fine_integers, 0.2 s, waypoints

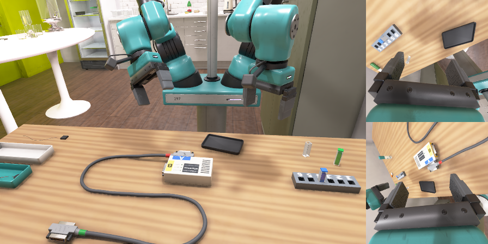R 643 -125 190, 51 40 -76, -25 -78 -57, 94. L 671 170 171, 0 0 -100, -70 -72 0, 94. Camera 1245 63 434, -86 -16 -48, -16 99 -5
64275,-12452,19018,-24818,5400,-5945,9400,67076,17009,17093,29087,-11841,-29,9400

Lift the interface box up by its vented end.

64936,-10425,17816,-23328,6401,-6619,8400,68573,14256,16093,28107,-13956,101,9400
